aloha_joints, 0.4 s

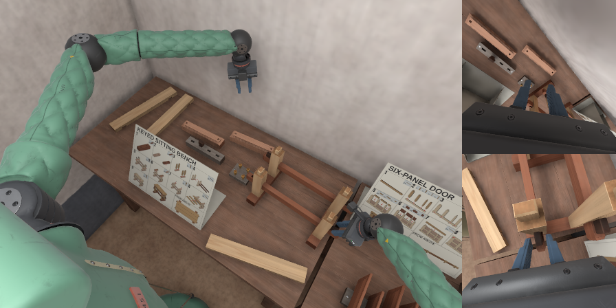R joints 87 51 -116 97 -68 46 114, 753 -239 166, -5 47 -88, 99 12 1, 29. L joints 90 51 -96 85 96 -78 78, 883 361 352, 3 -14 -99, 70 -70 12, 33. Torso joints 872. Base. Camera 234 -222 1193, 38 40 -83, 71 -70 -1
[1.564, 0.889, -1.674, 1.488, 1.673, -1.358, 1.362, 0.30, 1.518, 0.889, -2.020, 1.698, -1.180, 0.806, 1.992, 0.26, 0.872, 0.000, 0.000, 0.000]

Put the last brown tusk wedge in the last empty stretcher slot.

[1.532, 0.944, -1.747, 1.605, 1.521, -1.308, 1.684, 0.30, 1.629, 0.915, -2.102, 1.687, -1.357, 0.868, 2.135, 0.26, 0.878, 0.000, 0.000, 0.000]
